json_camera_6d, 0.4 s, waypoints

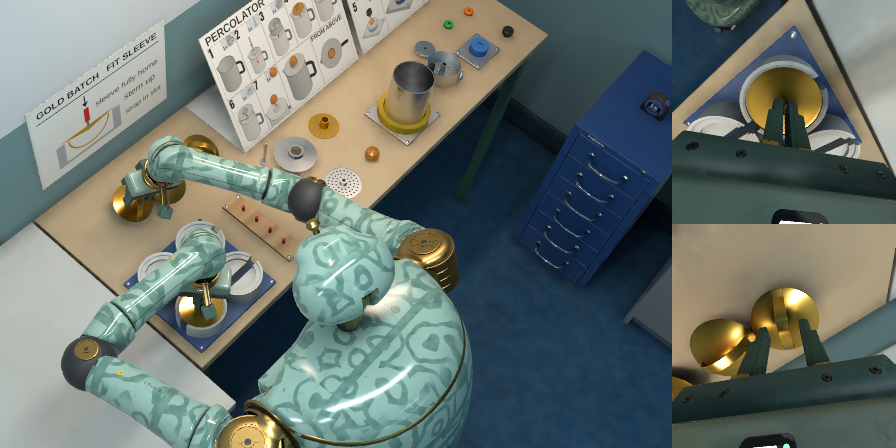R -428 -57 2013, -49 34 80, -77 26 -58, 36. L -272 162 1885, -13 52 84, -99 -7 -11, 5. Base. Camera 2559, 13 -53 -84
{"right": {"position": [-0.428, -0.057, 2.013], "rotation": [0.409, 0.903, -0.134, -0.772, 0.264, -0.579], "gripper": 0.036}, "left": {"position": [-0.272, 0.162, 1.885], "rotation": [0.004, 0.849, -0.528, -0.991, -0.066, -0.114], "gripper": 0.005}, "base": [0.000, 0.000, 0.000]}

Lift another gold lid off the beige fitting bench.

{"right": {"position": [-0.428, -0.059, 2.010], "rotation": [0.414, 0.901, -0.130, -0.764, 0.266, -0.588], "gripper": 0.000}, "left": {"position": [-0.271, 0.161, 1.883], "rotation": [0.004, 0.850, -0.526, -0.991, -0.068, -0.117], "gripper": 0.024}, "base": [0.000, 0.000, 0.000]}
